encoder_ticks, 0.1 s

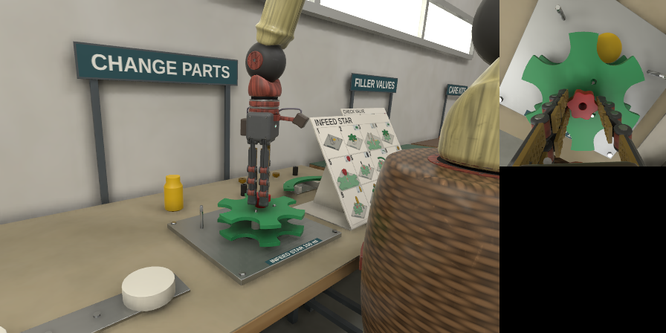R joints 10 5 44 111 0 20 -18, 427 -67 927, 0 0 -100, 14 -99 0, 40. Torso joints 310. Base. Camera 182 525 1140, 41 -88 -23, -90 -43 2
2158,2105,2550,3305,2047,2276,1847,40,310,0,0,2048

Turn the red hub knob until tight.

2160,2107,2548,3307,2061,2275,2161,32,310,0,0,2048
